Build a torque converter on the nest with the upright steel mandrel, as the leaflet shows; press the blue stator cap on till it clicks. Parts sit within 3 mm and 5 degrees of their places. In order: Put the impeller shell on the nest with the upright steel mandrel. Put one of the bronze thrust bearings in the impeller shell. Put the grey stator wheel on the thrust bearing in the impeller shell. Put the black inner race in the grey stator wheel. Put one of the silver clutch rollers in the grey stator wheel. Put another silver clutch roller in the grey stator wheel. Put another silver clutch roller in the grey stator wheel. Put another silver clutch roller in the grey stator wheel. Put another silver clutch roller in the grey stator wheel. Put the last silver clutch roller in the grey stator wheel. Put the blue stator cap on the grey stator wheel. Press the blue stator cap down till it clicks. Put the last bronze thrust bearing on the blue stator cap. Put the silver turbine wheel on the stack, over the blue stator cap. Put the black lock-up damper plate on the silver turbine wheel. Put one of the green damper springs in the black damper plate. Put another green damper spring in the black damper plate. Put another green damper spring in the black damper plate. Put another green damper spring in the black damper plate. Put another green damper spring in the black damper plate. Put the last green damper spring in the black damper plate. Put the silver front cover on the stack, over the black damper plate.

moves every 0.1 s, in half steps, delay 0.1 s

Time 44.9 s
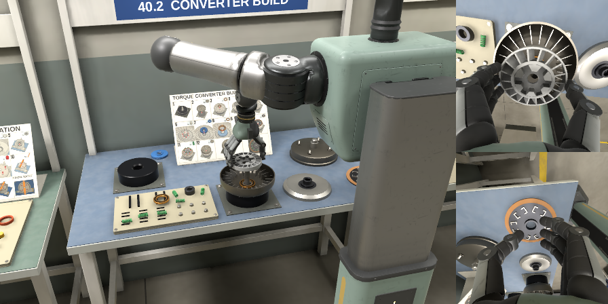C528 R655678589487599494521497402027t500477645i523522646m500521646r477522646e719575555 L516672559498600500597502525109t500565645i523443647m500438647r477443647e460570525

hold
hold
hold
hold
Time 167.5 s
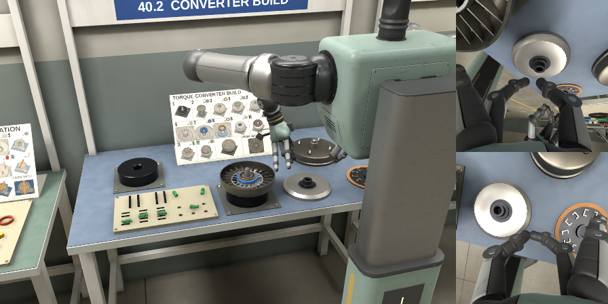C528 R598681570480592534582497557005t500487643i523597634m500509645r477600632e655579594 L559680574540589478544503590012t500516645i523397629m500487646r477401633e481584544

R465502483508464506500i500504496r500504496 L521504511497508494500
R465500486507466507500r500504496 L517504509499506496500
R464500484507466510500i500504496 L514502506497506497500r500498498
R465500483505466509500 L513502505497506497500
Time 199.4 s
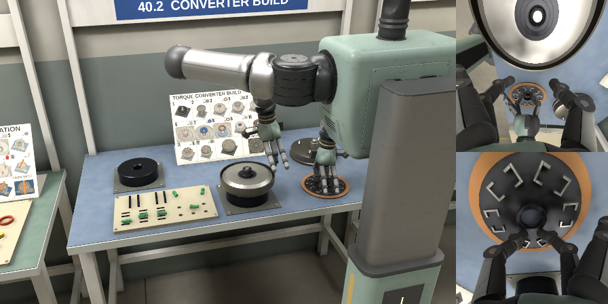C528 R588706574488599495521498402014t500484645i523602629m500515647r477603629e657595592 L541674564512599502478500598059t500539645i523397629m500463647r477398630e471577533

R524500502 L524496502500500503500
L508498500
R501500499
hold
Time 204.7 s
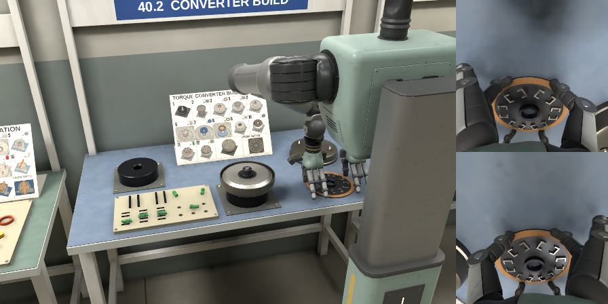C528 R618708580500600501522501402061t500461644i523596635m500539646r477596635e675590591 L576707571501600500479500598062t500539644i523405636m500459646r477403634e512601560

Rt500515498i500493505m500474495r500493505 Li500494495m500510500
Rt500513499i500496503m500478496 Li500494494m500512500
Rt500511499m500480497 Li500494494m500515500
Rt500510499i500499501m500481497r500498501 L530506500t500490500
Rt500509500m500483498r500497501 Lm500517499
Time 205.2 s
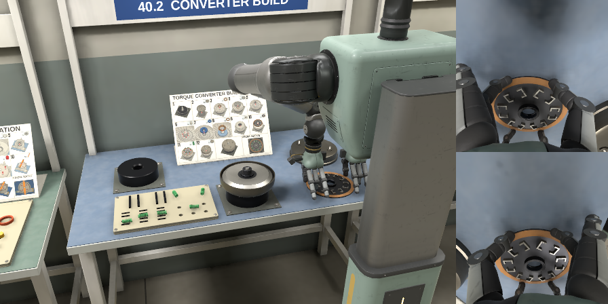C528 R618708580500600501522501402061t500461644i523590640m500539646r477589640e675590591 L576707571500600501479500598063t500538645i523400632m500458647r477397628e513600560

Rr500497502
Rr500496502
Rr500495502
Rr500498501
Rr500497501
Rr500496502
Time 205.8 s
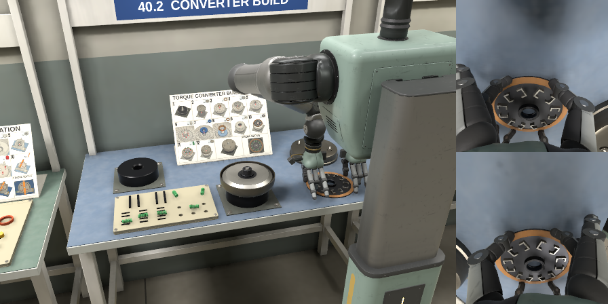C528 R618708580500600501522501403061t500460644i523589640m500539646r477582643e675590591 L576707571500600501479499598062t500539645i523399631m500458647r477396628e513600560

Rt500507501i500506495m500498501r500507496
Rt500511501i500508494m500496501r500517489
Ri500510493m500495501r500517489
Ri500511491m500491500r500515488
Rm500488500r500509492
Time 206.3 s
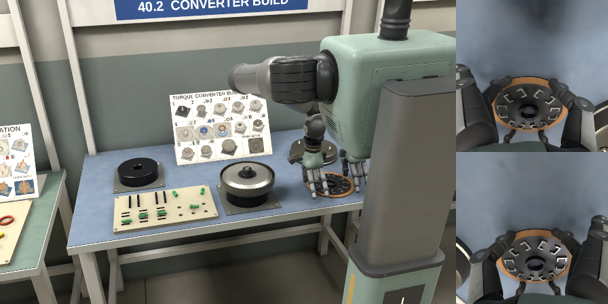C528 R618708581500600501522501403061t500463645i523599632m500541647r477598633e675590591 L576707571500600501479499598062t500538645i523399631m500458647r477396628e513600560

Ri500505495m500484499
Rm500482498
Ri500504496m500482498
hold
hold
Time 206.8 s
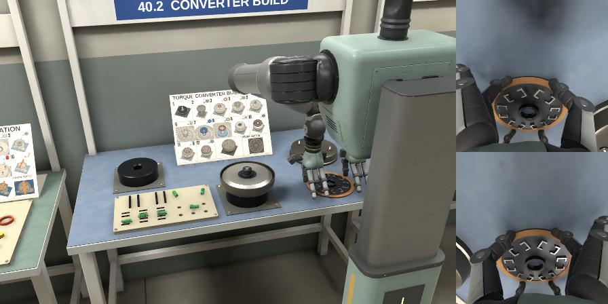C528 R618708581500600501522501403061t500462646i523602630m500541647r477603628e675590591 L576707571500600501479499598062t500539645i523399631m500458647r477396628e513600560

R468502489 L530500500
R469496490 L530496500
R469494490494502511500 L528494501501498486500
R469492490494502517500 L528492501502498482500
R469490490493502522500 L527490500504500478500
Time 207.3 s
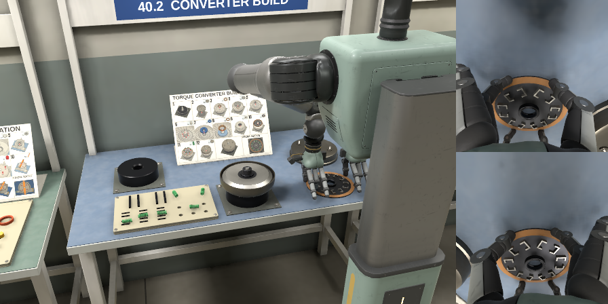C528 R618707581498600500522501403061t500461646i523602629m500540647r477603628e678590590 L576707571503600501479500598063t500539646i523399631m500458647r477396628e510601559

R471488492493502525500 L527488500504500475500
R472484493492502527500 L528484501505498473500
R471482494493502528500m500496498 L530482500505498473500
R471482494495502527500t500510500m500494498 L530482503505498473500
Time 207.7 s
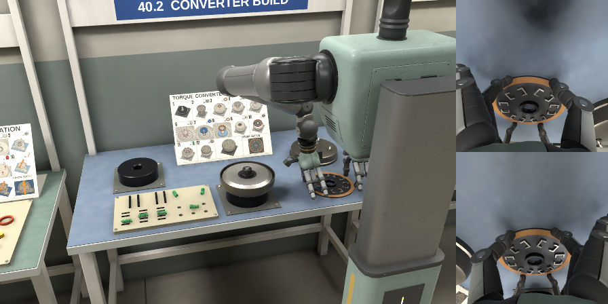C528 R618707580487599497522500402061t500461646i523602629m500540648r477603628e686590587 L576706570513599502479501598063t500539646i523399631m500458648r477396628e502601555

R469482493496502522500t500510500 L531482504505498476500
R469478493496502517500m500488498 L532476506505498482500
R468476492m500483498 L532472506
R466480493m500482498
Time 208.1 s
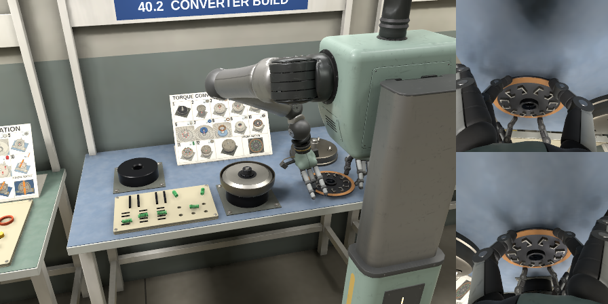C528 R618705580477597495521500402062t500464647i523602629m500544646r477603628e695590583 L575705570523597504479501598063t500539646i523399631m500458648r477396628e494601551

R468486492
hold
hold
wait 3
R468478492 L532476506
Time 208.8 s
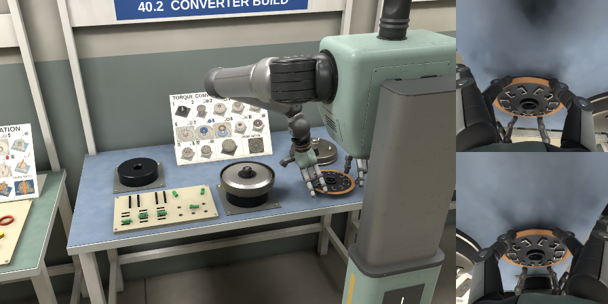C528 R618704580477597495521500402062t500463647i523602629m500543646r477603628e695589583 L575703570523597503479502598063t500539646i523399631m500458648r477396628e494601551

R468466492 L532462506
R465454491 L529450506e494474505
R458446490 L522444504
R448444488 L511442500
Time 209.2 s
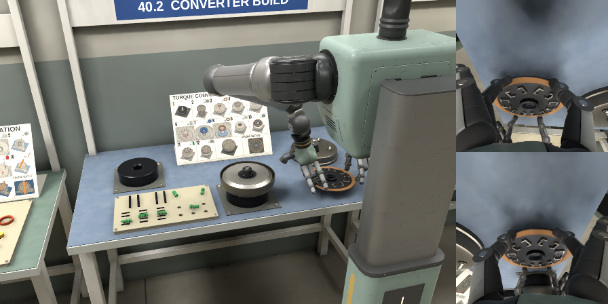C528 R618699580477597495521500402062t500463647i523603629m500543647r477603628e696586583 L575699570523597503479502598063t500539646i523399631m500458648r477396628e493597551

R438446486 L501444499
R431450484e467478520 L493450498
R427450486 L487452498
R427454483 L489454497
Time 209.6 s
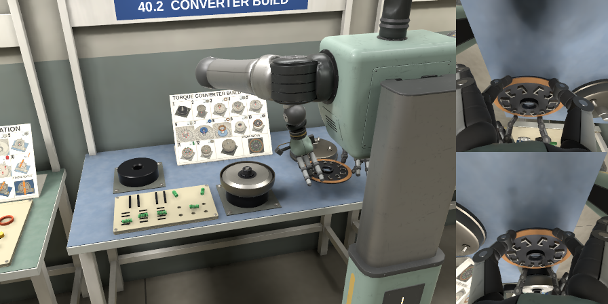C528 R611689579477597495521500402062t500463647i523603629m500543647r477603628e691580586 L568688568523597504479502598063t500539646i523399631m500458648r477396628e485589547

R427456483 L489454497
R427456483 L489456497
R426456484 L486456497
R423458481 L483460496
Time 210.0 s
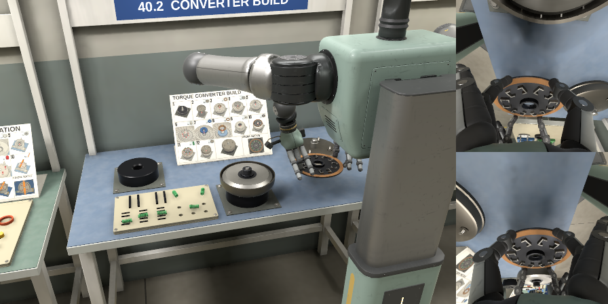C528 R603683577477597495521500402062t500463647i523603629m500543647r477603628e685578589 L560682567523597504479502598063t500539646i523399631m500458648r477396628e479586542

R421462482 L483462496505500490500
R420466481e446488515 L482466495e468480462
R423470481e446492512 L483470496
R423472481e447492510 L483474496
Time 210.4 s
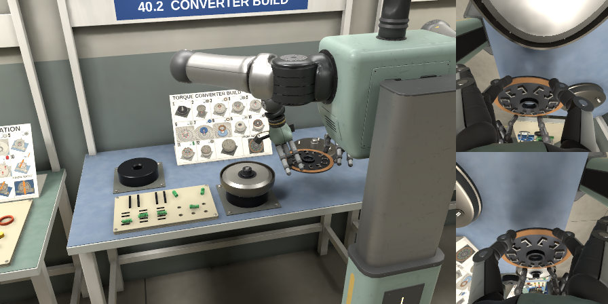C528 R593677575477597495521500402062t500463647i523603629m500543647r477603628e675575592 L550676565524597504479502598063t500539646i523399631m500458648r477396628e470581533

R424476483 L486476497
R424478483 L483480496
R423480481 L483482496
R423482481 L483486496
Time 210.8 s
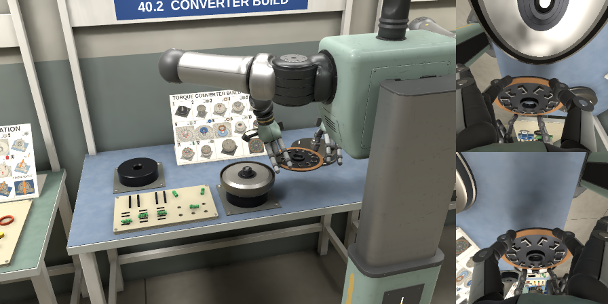C528 R583674573477597495521500402062t500463647i523603629m500543647r477603628e664574593 L540673563524597504479501598063t500539646i523399631m500458648r477396628e464578523

R423484481 L485488495
R423486481 L483490496
R423486481 L483490496
R423486481 L482490495
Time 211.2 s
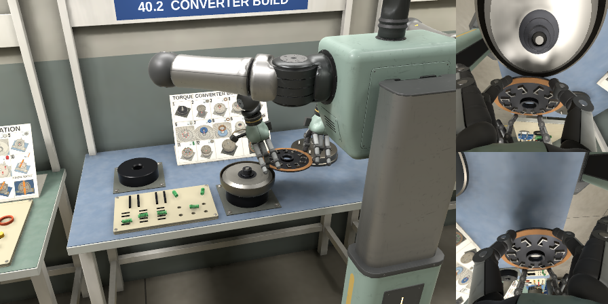C528 R573674571478597495522500402062t500463647i523603629m500543647r477603628e654574594 L530672561524597504479501598063t500539646i523399631m500458648r477396628e459578513

R423486481 L483492494
R423486481 L485492495
R423486481497502511500 L485492495
R423486481e448502491 L483492494
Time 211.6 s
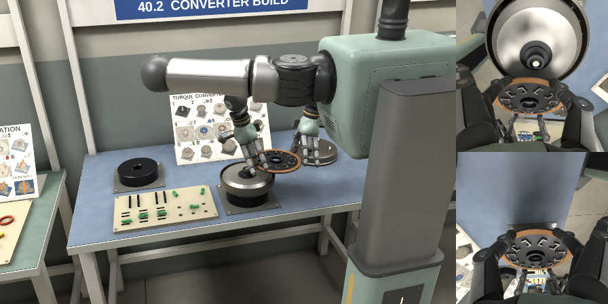C528 R561674569478597495522500402062t500463647i523603629m500543647r477603628e641576593 L518672558524597504478501598063t500539646i523399631m500458648r477396628e456578501

R423484478 L485492495
R423484478 L482492495
R422484480 L482492495
R424486480 L486492497
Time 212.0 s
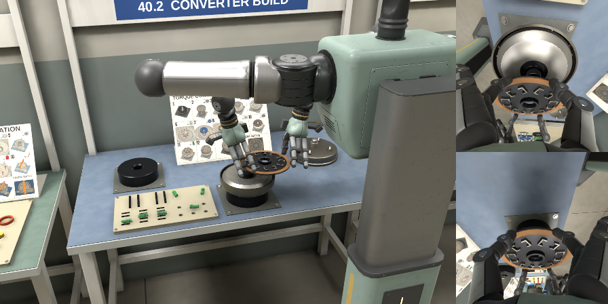C528 R552674567477597495522500402062t500463647i523603629m500543647r477603628e634575591 L509672556524597504478501598063t500539646i523399631m500458647r477396628e454578495

R427486480 L489492497
R433486480 L492492497
R437484482 L496492498
R443484482 L503492500
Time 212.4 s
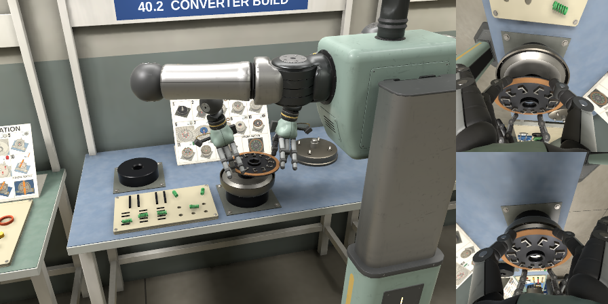C528 R542674565478597495522500403062t500463647i523603629m500543647r477603628e624577588 L499672554525597505478501597063t500539646i523399631m500459647r477396628e453578487

R450484484 L508492500
R457484485 L518492502
L525492504502502493500
hold
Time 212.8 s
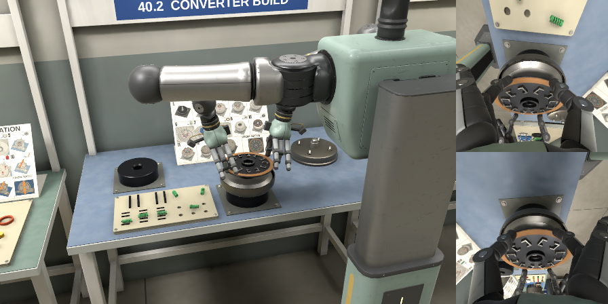C528 R538674565478597495522500403062t500463647i523603629m500543647r477603628e621577587 L495672554524597505478501597063t500539646i523399631m500459647r477396628e453578485

hold
hold
hold
hold
R471492489 L531500507
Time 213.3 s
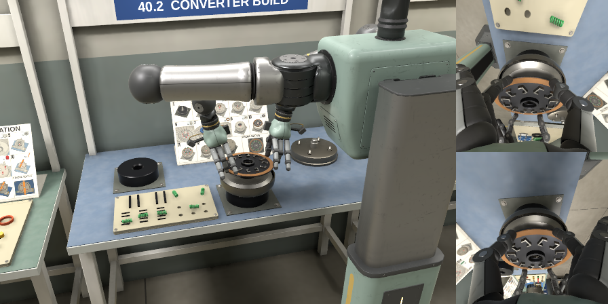C528 R538674565477597494522500403062t500463647i523603629m500543647r477603628e621577587 L495672553524597504478501597063t500539646i523399631m500459647r477396628e453578485

R469498490 L529506508
R469502490498504510500 L528510510e501498516
R469504490 L528514510505504493500e498498518
R469506490 L529514508
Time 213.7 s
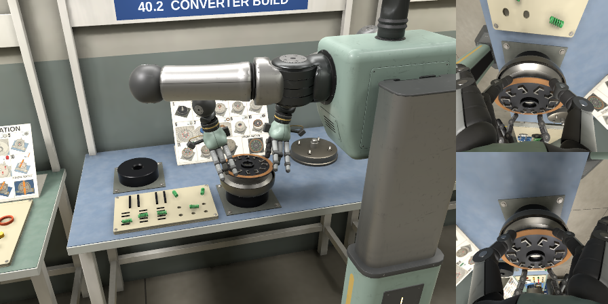C528 R538676565478597495522500402062t500463647i523603629m500543646r477603628e621578587 L495675554524597504478501598063t500539646i523399631m500459647r477396628e453578487

R469506487497504511500 L529512506
R471504486 L531508504
R471500489 L531506504
R471498489 L531506504
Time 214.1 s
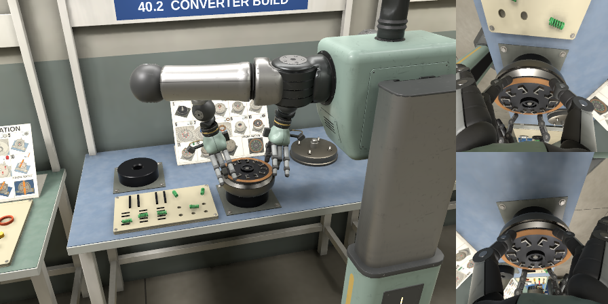C528 R538681565477597495521500402062t500463647i523603629m500543647r477603628e620582586 L495679554524597504479501598063t500539646i523399631m500459647r477396628e454579488

R471496489 L529506506
R479492489 L522500504
R486492491 L517498501
L514496501
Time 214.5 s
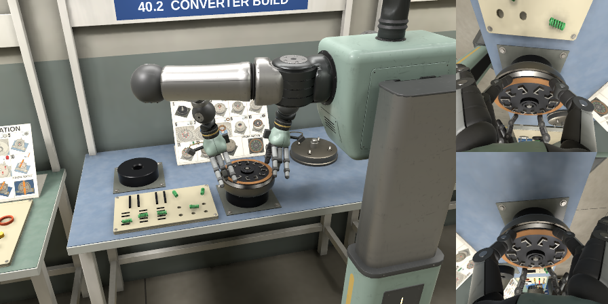C528 R538682565476597495521500402062t500463647i523603628m500543647r477603628e621582587 L495681555525597505479501598063t500539646i523399631m500459647r477396628e454579488

Lm500504499
R488492492 Lt500489499m500507498
Lm500509498
R489492494t500507499i500501499m500495500 Lt500492500i500496497m500508499
R499492496t500502500m500498500e501494501 L506496497t500498500i500499499m500503500
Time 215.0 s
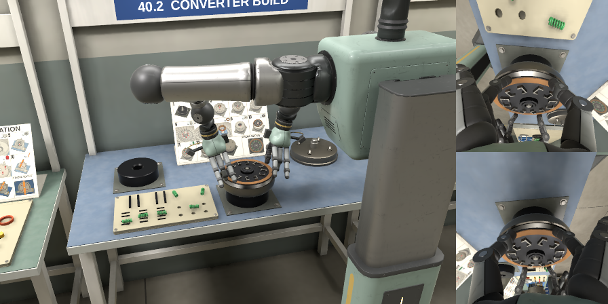C528 R538682565475597495521500402062t500463647i523603628m500543647r477603628e622583587 L495681555526596505479500598063t500538646i523399631m500457647r477396628e454580488

R509490498t500499500i500501500m500501500 L495492494t500501500i500501500m500500501
R514478501 L490476493i500502502
R515464502t500498500m500502500 L489462494t500504499i500500501m500497500
R514454501t500493499i500501500m500505500r500500501 L493456495t500508499i500499500m500495500r500500501
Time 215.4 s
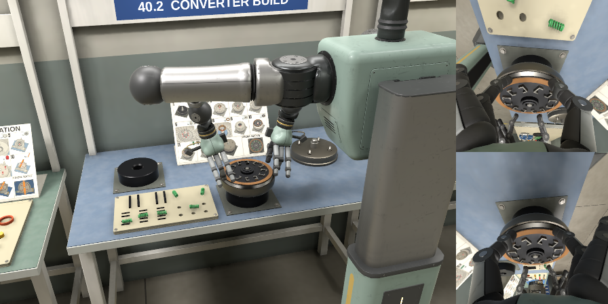C528 R539679565473596494520500402062t500463647i523603629m500543647r477603628e624581588 L493679554527596506480500598063t500538646i523399630m500458647r477396628e453579485

R511456500t500490498m500506500 L496456498i500499499m500497499
R506472500t500492498i500499501m500504500 L499472499r500501501
Ri500499501m500501500 Lm500501499
Rt500499499m500499500 L501498499m500502500
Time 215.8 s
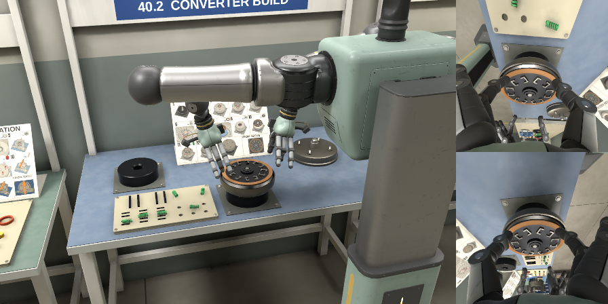C528 R541671565473596494520499402075t500456646i523603628m500549647r477604628e627576589 L492671554527596506480500598072t500545645i523398630m500454647r477397628e453578482

Rm500498500
Rm500497500
Rm500497500
R506498497m500497500 L506496497
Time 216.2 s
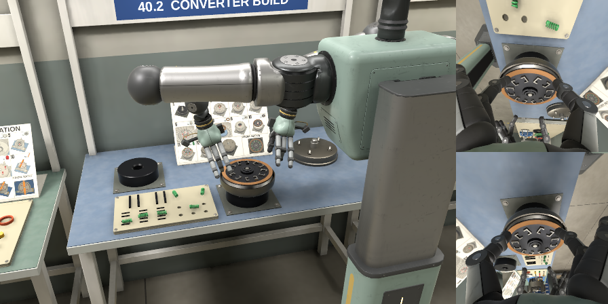C528 R541671566473596494520499402074t500455645i523603629m500547647r477603629e627576589 L491671554527596506480500598072t500546645i523397629m500456647r477397629e453578482

R507498499
L504498499
hold
hold
hold
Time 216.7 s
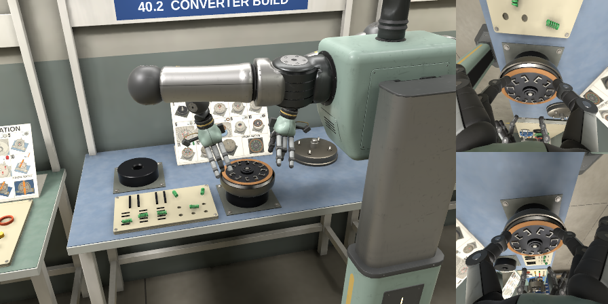C528 R541671566473596494520499402072t500455645i523603629m500545647r477603629e627576589 L492671554527596506480500598072t500546645i523397629m500456647r477397629e453578482

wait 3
Lt500501500m500498500
Lt500509502m500491502
Lt500518502m500480502
Lt500526500m500475500
Lt500519499m500479498
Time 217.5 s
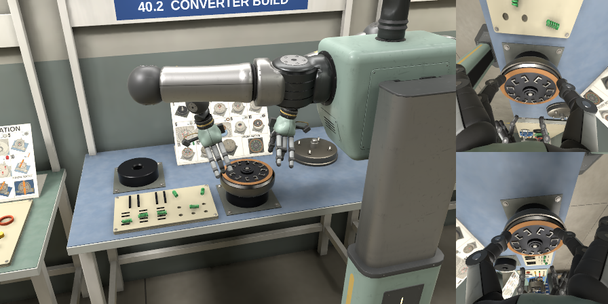C528 R541671566473596494520499402072t500455645i523603629m500545647r477603629e627576589 L492671554527596506480500598097t500557647i523397629m500442649r477397629e453578482

hold
Lt500508498
Lt500505499
Lt500504499
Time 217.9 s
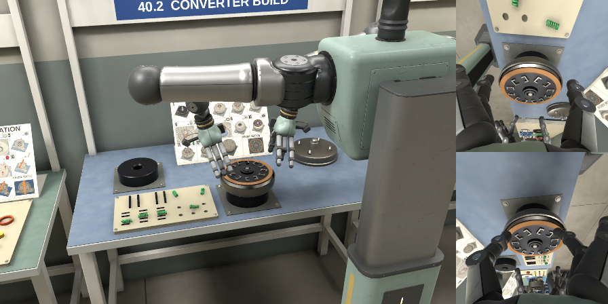C528 R541671566473596494520499402072t500455645i523603629m500545647r477603629e627576589 L492671554527596506480500598126t500574645i523397629m500426647r477397629e453578482

R520496504t500496500m500503500 L491510490497502503500t500497500m500503500
R550492516t500492500m500507500 L471530475494504511500t500493500m500507500
R578488529500500503500t500489500m500510500 L455548463494508517500t500490500m500510500
R593486534498500504500t500488500m500511500 L444560454492510521500t500490499m500510499
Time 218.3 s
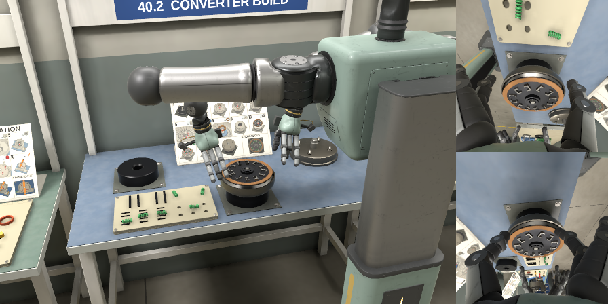C528 R548670568473596494520500402081t500450645i523603629m500549647r477603629e632575591 L487676550523597502482502598121t500570646i523397629m500432647r477397629e453579483

R596486534498498504500t500487500m500512500e604484513 L440562452492510521500t500491499m500510499
R596486534497498503500t500487500m500512500 L440562452492510521500t500493499m500510500
R592484532497500503500t500490500m500510500 L447554457494508520500t500494499m500510500
R593486534t500493500 L458544466495506518500t500494500m500511500
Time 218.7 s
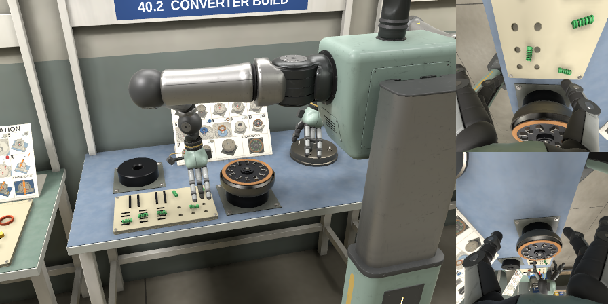C528 R571667577469595492521499402112t500435645i523603629m500565647r477603629e661572594 L472691539507600495489506599095t500559645i523397629m500446647r477397629e453581482

R595486535499500501500 L473528476497506511500t500493500m500512498
R592486532497498503500e597488479 L491510490t500492500m500512493
R581488529498498504500e583488475 L500500497500500503500t500491500m500511489
R568490524 Lt500491499m500510486
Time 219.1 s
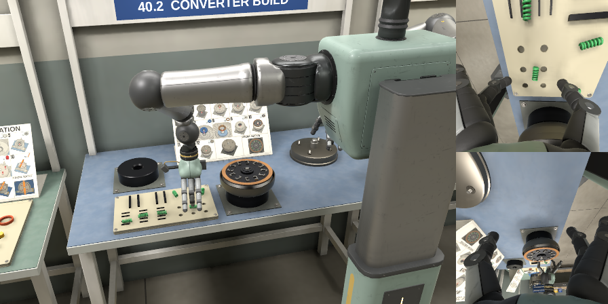C528 R588664583468594491521498402118t500431645i523603629m500567647r477603629e678571590 L468695537502600493492507599075t500553645i523397629m500460642r477397629e453582482

R545494516 Lt500491496m500510490
R520496506 Lt500491493m500510495
Lt500491490m500510499
L501498499t500491487m500511500
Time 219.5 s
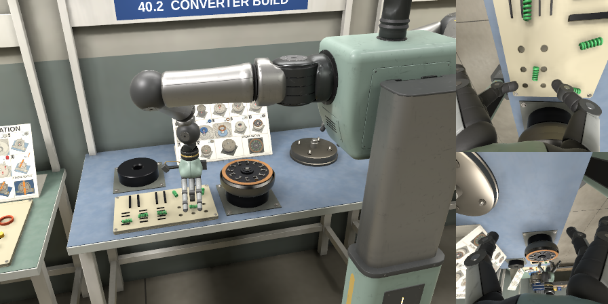C528 R596664586467594491521498402119t500431645i523603629m500567647r477603629e689569587 L468695536501600493491507599051t500541641i523397629m500472631r477397629e453582482

Lt500491490m500505500
Lt500491494m500505500
Lt500493498
Lt500494500
